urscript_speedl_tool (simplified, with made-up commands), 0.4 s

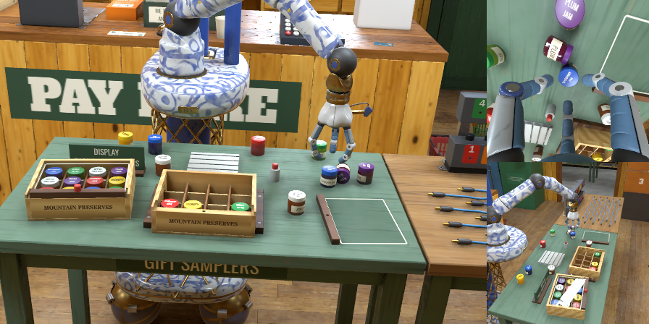R 262 666 1469, 0 100 1, -25 1 -97, 52, tips 0 -34 146, 30 17 147, -29 17 147. Base. Camera 760, 2 43 90, 100 -4 0

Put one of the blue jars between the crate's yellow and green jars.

speedl(in_tool([0.003, 0.000, 0.028, 0.00, -0.02, 0.00]), a=5)
rq_move(162)
set_thumb([0.000, 0.000, 0.000])
set_index([0.000, 0.000, 0.000])
set_middle([0.000, 0.000, 0.000])
set_base([0.000, 0.000, 0.000])
